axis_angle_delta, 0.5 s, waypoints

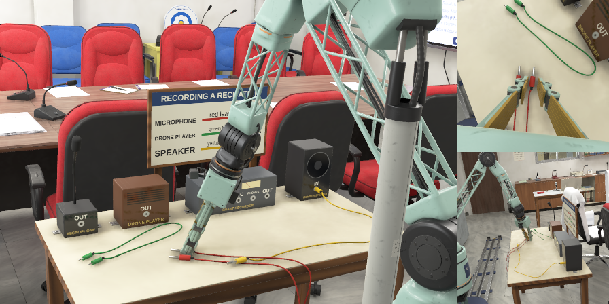R 676 269 28, 19 30 -93, 85 -53 0, 28. Base. Camera -739 888 780, 85 -44 -29, -44 -90 5

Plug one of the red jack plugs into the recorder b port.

position: 0.0 0.0 0.0; gripper: 0.0
base: 0.0 0.0 0.0
